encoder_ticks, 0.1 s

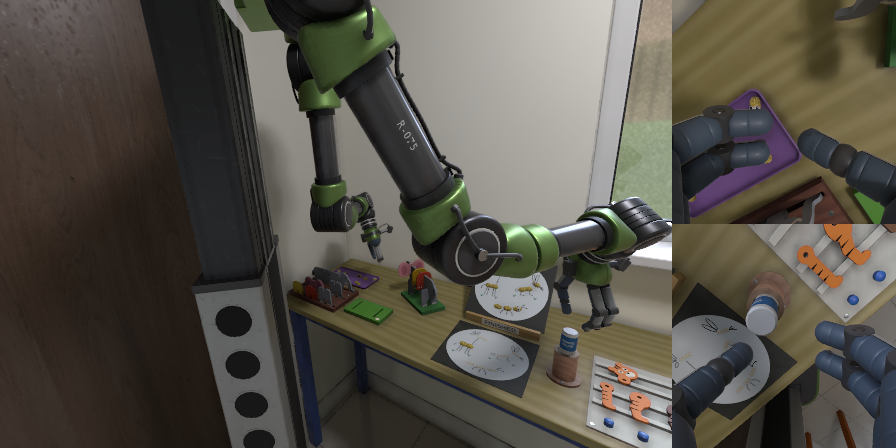R joints -10 21 71 -140 87 -83, 583 -58 962, 0 0 -100, 5 -100 0, 43, tips 0 -31 146, 12 30 147, -12 30 147. L joints 69 -6 94 23 -110 24, 255 510 897, 20 19 -96, 8 -98 -18, 16, tips 0 17 129, 12 -16 130, -12 -16 131. Torso joints 809. Base. Camera 61 -604 1381, 3 96 -27, 99 -6 -9
1931,2286,2852,452,3032,1098,43,0,-31,146,12,30,147,-12,30,147,2830,1980,3117,2309,793,2322,16,0,17,129,12,-16,130,-12,-16,131,809,0,0,2048

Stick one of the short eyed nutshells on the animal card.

1931,2286,2852,452,3033,1099,44,0,-31,146,12,30,147,-12,30,146,2877,2139,2806,2300,834,2349,16,0,17,129,12,-15,130,-12,-15,131,809,0,0,2048
